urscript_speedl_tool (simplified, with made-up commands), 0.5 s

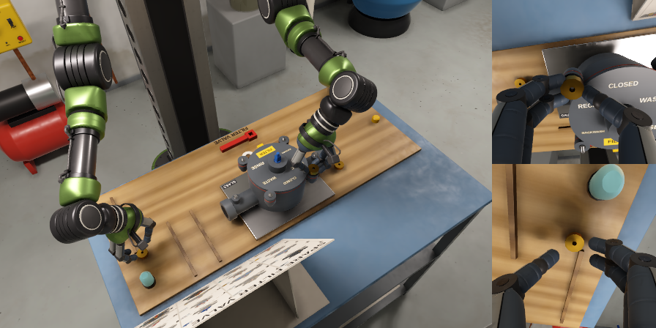R -307 842 400, 0 100 0, -66 0 -75, 35, tips 0 -26 145, 12 25 147, -12 26 147. L 131 751 562, 1 100 0, -95 1 -31, 15, tips 0 17 144, 12 -18 147, -12 -12 146. Base. Camera 903, -4 79 61, 100 5 0

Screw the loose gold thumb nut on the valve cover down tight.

right: speedl(in_tool([0.000, 0.000, 0.000, 0.00, 0.00, 0.00]), a=5)
right: rq_move(183)
right: set_thumb([0.000, 0.000, 0.000])
right: set_index([0.000, 0.000, 0.000])
right: set_middle([0.000, 0.000, 0.000])
left: speedl(in_tool([0.000, 0.000, -0.001, 0.00, 0.01, 0.05]), a=5)
left: rq_move(225)
left: set_thumb([0.000, 0.053, 0.025])
left: set_index([0.000, -0.050, 0.019])
left: set_middle([0.000, -0.036, 0.016])
set_base([-0.001, 0.000, 0.001])
